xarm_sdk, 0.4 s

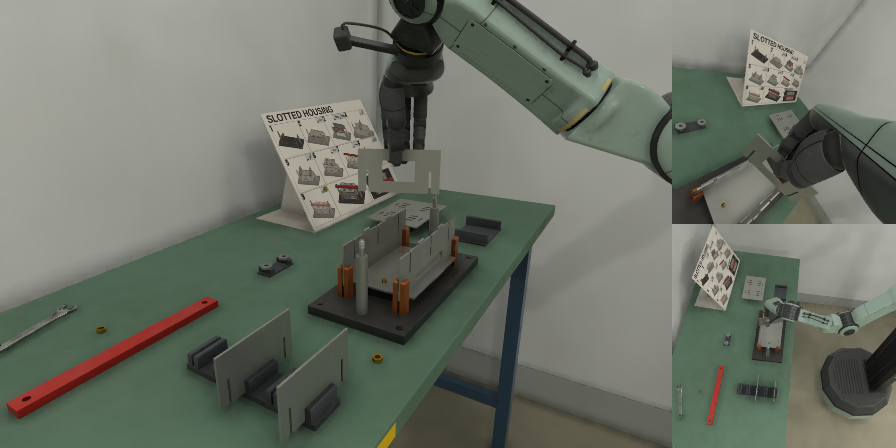R 730 -28 243, 2 -5 -100, 38 -92 6, 0, tips 20 49 148, 26 67 149, 6 63 149, -16 60 145. Base. Camera 494 685 390, 41 -85 -33, -90 -43 -2
arm.set_servo_cartesian([730.1, -27.9, 243.4, 176.8, 0.0, 22.5])
arm.set_gripper_position(0)
arm.move_thumb(19.7, 49.1, 148.2)
arm.move_index(26.2, 66.8, 149.5)
arm.move_middle(5.6, 63.2, 149.5)
arm.move_ring(-16.0, 59.7, 145.2)
base.move(0.0, 0.0, 0.0)

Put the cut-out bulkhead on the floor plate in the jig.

arm.set_servo_cartesian([729.0, -37.2, 227.1, 176.8, 0.0, 15.0])
arm.set_gripper_position(4)
arm.move_thumb(20.9, 71.9, 139.0)
arm.move_index(26.2, 53.7, 144.3)
arm.move_middle(6.0, 56.4, 145.8)
arm.move_ring(-15.4, 57.7, 144.3)
